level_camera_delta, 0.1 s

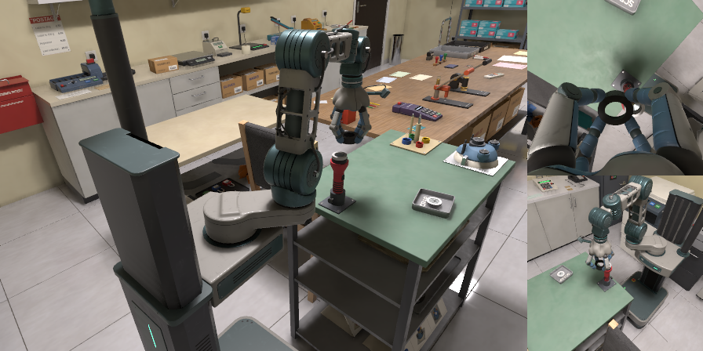R 242 458 1033, 1 100 1, -83 1 -56, 51, tips 0 -35 156, 36 0 157, 0 36 157, -35 0 157. Base. Camera 690, -3 49 87, 100 6 0

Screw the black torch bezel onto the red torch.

R474508470499482501486t500516494i475500489m500474489r526500489 B500500500
